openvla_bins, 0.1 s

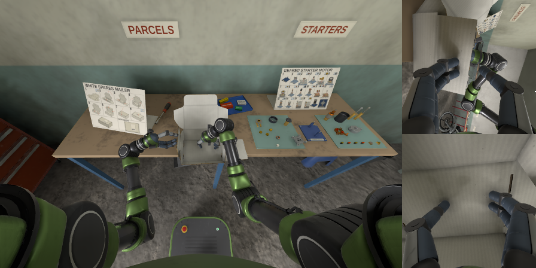R 45 78 846, 1 52 85, 100 -4 1, 72, tips 0 -45 145, 12 44 147, -12 44 146. L -141 25 717, 91 -9 39, 25 -65 -72, 36, tips 0 27 146, 12 -26 147, -12 -25 146. Base. Head 0 53. Camera 1590, 0 -61 -79

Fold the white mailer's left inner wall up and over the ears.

128 128 127 128 128 128 115 128 128 128 128 128 128 128 128 128 117 132 133 127 124 122 71 128 128 128 128 128 128 128 128 128 128 128 128 128 128
